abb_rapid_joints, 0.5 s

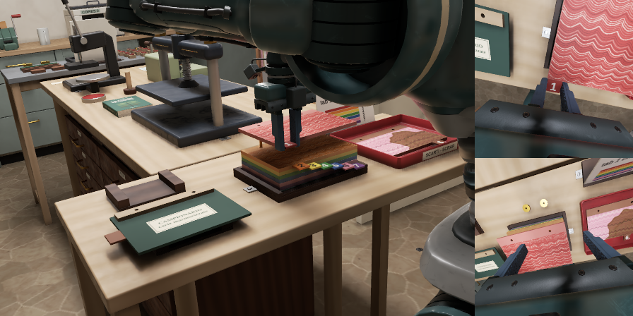R joints 103 39 -103 92 -81 85 62, 502 -186 209, 2 -1 -100, -18 -98 0, 110. L joints 96 14 -106 104 -88 75 -100, 378 -3 122, -1 0 -100, -16 -99 0, 26. Torso joints 448. Base. Camera -252 615 423, 74 -58 -35, -64 -77 -8
T_ROB_R: MoveAbsJ [103.5,38.7,-103.0,92.1,-80.6,84.9,62.0], vmax, fine, tool0;
T_ROB_R: g_MoveTo 109.9;
T_ROB_L: MoveAbsJ [95.9,13.9,-106.1,104.2,-87.6,74.7,-99.8], vmax, fine, tool0;
T_ROB_L: g_MoveTo 26.3;
Set_torso [448.4];
Set_base [0.0,0.0,0.0];

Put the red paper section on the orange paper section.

T_ROB_R: MoveAbsJ [103.5,38.8,-103.0,92.2,-80.6,84.9,62.0], vmax, fine, tool0;
T_ROB_L: MoveAbsJ [95.7,14.2,-106.3,104.7,-88.5,74.0,-99.8], vmax, fine, tool0;
T_ROB_L: g_MoveTo 0.3;
Set_base [-0.1,0.2,0.0];
